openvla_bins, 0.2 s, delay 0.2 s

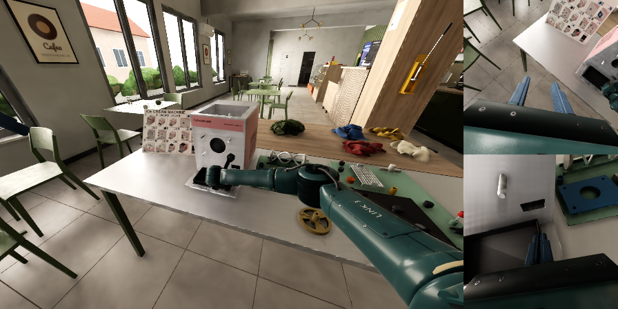R 0 113 716, 27 19 94, 95 13 -30, 2. L -471 -51 320, -13 35 93, 98 -10 18, 43. Base. Camera 529, 0 -86 -50

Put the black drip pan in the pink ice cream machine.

127 129 129 129 127 130 0 128 128 128 128 128 128 100 128 128 128
